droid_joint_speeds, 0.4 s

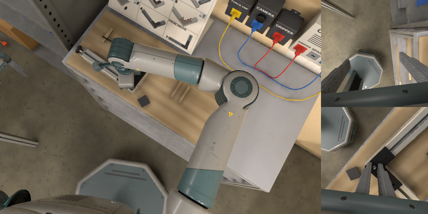R joints 92 21 -89 106 -88 91 165, 548 -32 915, 0 0 -100, 99 17 0, 16. L joints 90 64 -62 131 -71 111 -45, 421 332 1040, 0 0 -100, 91 -42 0, 128. Torso joints 641. Base. Camera 240 -182 1867, 24 2 -97, 15 -99 1

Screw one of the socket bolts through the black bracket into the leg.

[-0.01, 0.00, 0.02, 0.00, -0.01, 0.02, -2.07, 0.88, 0.01, 0.00, 0.00, 0.00, 0.01, 0.01, 0.00, 0.00, -0.004, 0.000, 0.000, 0.000]
